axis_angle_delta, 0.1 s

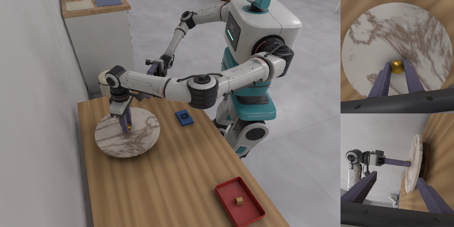R 516 56 119, 34 94 0, 0 0 -100, 100. L 595 268 71, 0 0 -100, 23 97 0, 31. Base. Camera 423 869 746, -1 -71 -71, -100 2 0

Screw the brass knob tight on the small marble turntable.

right position: 0.0 0.0 0.0
left position: 0.1 0.1 0.0; rotation: -0.12 -0.23 0.97 0.3; gripper: 4.1
